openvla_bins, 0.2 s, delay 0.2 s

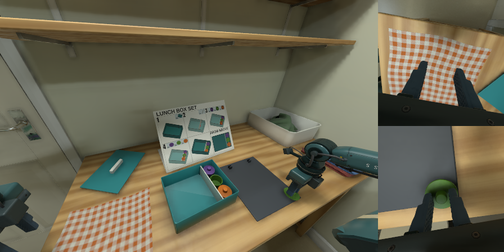R 412 255 498, 0 87 50, 91 -20 36, 25. L -366 249 274, 0 86 50, -31 -48 82, 42. Base. Camera 500, 0 -87 -49

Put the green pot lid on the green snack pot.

128 128 128 128 128 128 58 128 128 128 128 128 128 98 128 128 128
